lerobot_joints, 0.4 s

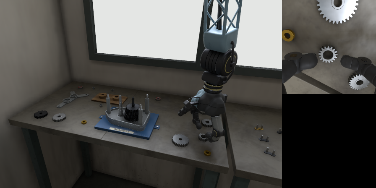R joints 1 77 1 91 2 12 -72, 697 2 29, 0 2 -100, 36 93 2, 38, tips 0 -31 158, 30 125 157, 0 30 160, -30 125 157. Torso joints 838. Camera 147 -300 463, 57 70 -43, 78 -63 1
{"j1.pos": 0.9, "j2.pos": 77.1, "j3.pos": 0.7, "j4.pos": 90.7, "j5.pos": 2.5, "j6.pos": 12.0, "j7.pos": -72.0, "grip.pos": 25, "thumb_x.pos": 0.0, "thumb_y.pos": -31.3, "thumb_z.pos": 157.6, "index_x.pos": 30.3, "index_y.pos": 124.8, "index_z.pos": 156.7, "middle_x.pos": 0.0, "middle_y.pos": 29.9, "middle_z.pos": 160.5, "ring_x.pos": -30.3, "ring_y.pos": 124.6, "ring_z.pos": 157.0, "t1.pos": 837.6}

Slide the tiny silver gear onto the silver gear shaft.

{"j1.pos": 1.0, "j2.pos": 79.9, "j3.pos": 0.8, "j4.pos": 87.9, "j5.pos": 2.2, "j6.pos": 11.8, "j7.pos": -71.8, "grip.pos": 25, "thumb_x.pos": 0.0, "thumb_y.pos": -31.4, "thumb_z.pos": 157.5, "index_x.pos": 30.3, "index_y.pos": 123.9, "index_z.pos": 156.7, "middle_x.pos": 0.0, "middle_y.pos": 30.5, "middle_z.pos": 160.1, "ring_x.pos": -30.3, "ring_y.pos": 124.8, "ring_z.pos": 157.4, "t1.pos": 837.6}
